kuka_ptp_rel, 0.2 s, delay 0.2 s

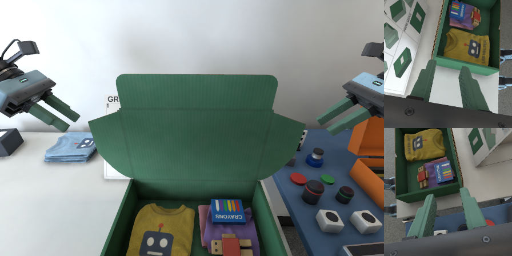R joints 133 55 -88 71 135 -88 -66, 578 -302 1084, 2 71 -71, 100 -3 0, 34. L joints 122 49 -67 67 124 -95 -63, 590 282 1085, -1 -70 -71, -100 2 0, 34. Torso joints 370. Base. Head 0 31. Camera 217 0 1294, 85 0 -52, 0 -100 0

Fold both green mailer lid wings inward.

R: PTP_REL {A1 -0.17, A2 -1.28, A3 0.19, A4 -2.13, A5 -0.20, A6 -0.58, A7 -0.62}
L: PTP_REL {A1 0.23, A2 -1.24, A3 0.00, A4 -2.41, A5 -0.47, A6 -0.62, A7 -1.04}
